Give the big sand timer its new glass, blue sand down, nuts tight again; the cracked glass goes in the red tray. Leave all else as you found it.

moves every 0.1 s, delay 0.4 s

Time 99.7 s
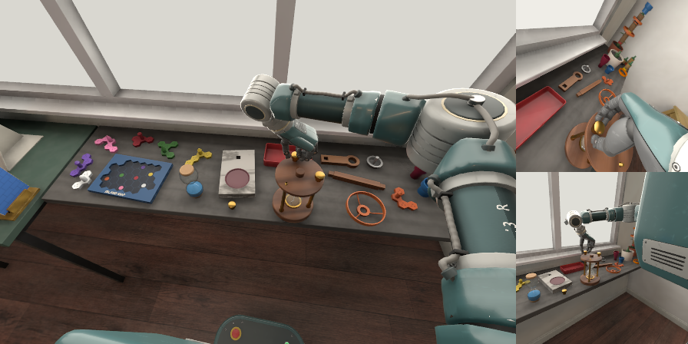C553 R530621352499600501599501517023t515524624i524563626m506560626r490541566l478539560e574553304

R499500499501455499500t500508498i499494498r500500497l501500498
R499500499500455499500t500509498i499492498m500495499l500500498
R499500499500454500500t500510497m500495498r500500497l500500498
R499500499500454500500t500509498l500500498
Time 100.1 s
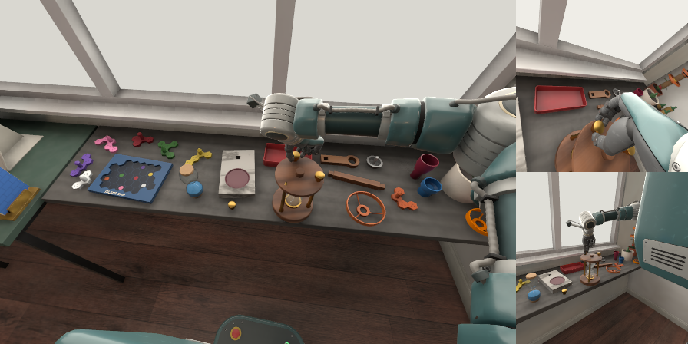C553 R529621352498600500565501576019t515527624i524563626m506560625r490541563l479540557e588551296

R499501498500454500500m500495498r500501497l500501498
R499501498500454500500
R499500498499455501500
R498500498498459503500i499491497r499501498l500501498
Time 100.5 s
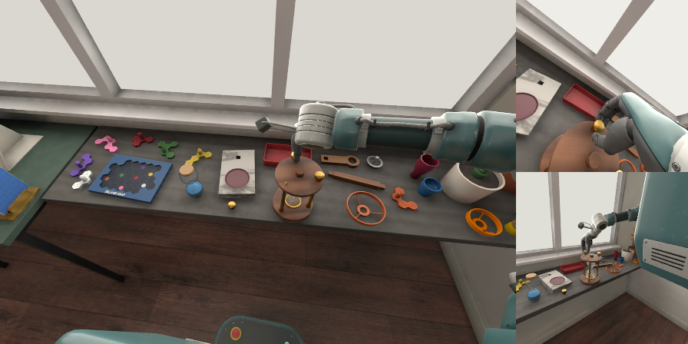C553 R529621352499600499501501600018t516528624i524563626m506560625r490541559l479540554e601550286

R499501498497460503500
R500502498500453500500
R499502498502448498500
R499502498502449499500
